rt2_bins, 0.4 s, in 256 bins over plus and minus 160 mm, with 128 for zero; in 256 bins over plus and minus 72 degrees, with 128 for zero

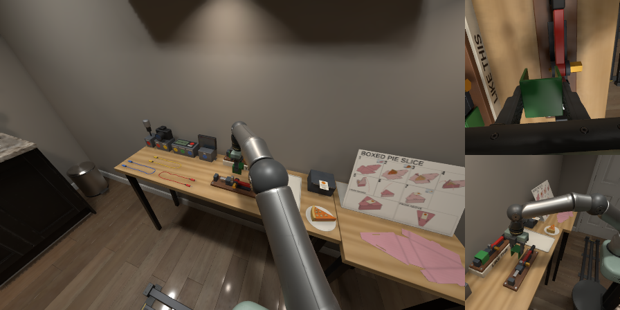R 621 374 132, 0 0 -100, -100 1 0, 47. Camera 14 180 688, 75 28 -60, 35 -94 0

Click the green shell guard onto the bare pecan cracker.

0 105 186 118 128 128 129 173
